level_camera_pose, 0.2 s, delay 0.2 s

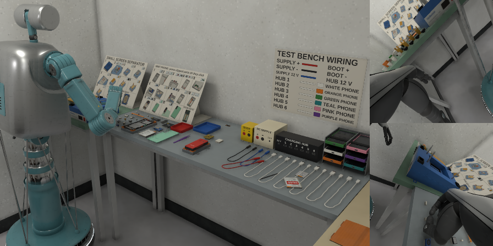R -406 724 1933, 0 100 0, -32 0 95, 0, tips 18 35 106, 19 55 108, 7 43 65. L -939 823 2010, 0 100 0, -67 0 -75, 96, tips 15 12 123, 21 -106 124, 4 -106 125. Base. Camera 1543, 0 36 93, 100 1 0
R398681733500600500468500595000t500500500i500500500m500500500 L265706753500600500433500425096t500500500i500500500m500500500 B500500500

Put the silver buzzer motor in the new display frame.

R398678733t500504498i500497498m500501500
